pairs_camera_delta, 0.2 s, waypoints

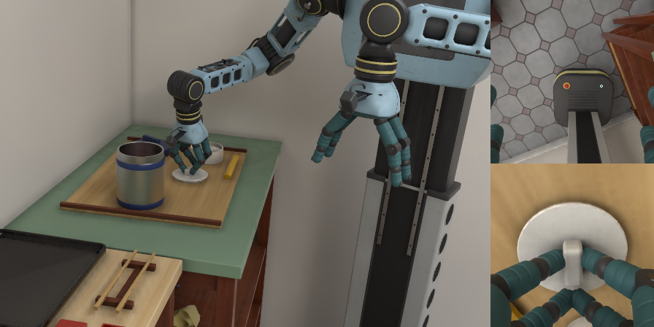R -135 6 1444, 2 84 54, -89 -23 40, 7, tips 18 -11 130, 19 12 131, -19 5 130, -19 -5 130. L 179 -1 874, -7 93 36, -81 -26 52, 112, tips 19 66 131, 19 -66 131, -19 -66 131, -19 66 131. Base. Camera 1435, 7 -93 -36

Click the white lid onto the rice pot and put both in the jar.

R: position x=-3 y=+6 z=-15 rotation rx=-0.4 ry=+0.5 rz=-0.2 grip=-7 thumb thumb_x=+0 thumb_y=+28 thumb_z=-17 index index_x=+0 index_y=-41 index_z=-33 middle middle_x=+0 middle_y=-37 middle_z=-33 ring ring_x=+0 ring_y=+37 ring_z=-33 | L: position x=+0 y=+0 z=+0 rotation rx=+0.0 ry=+0.0 rz=+0.1 | base forward=-9 left=-5 turn_left=+0.0
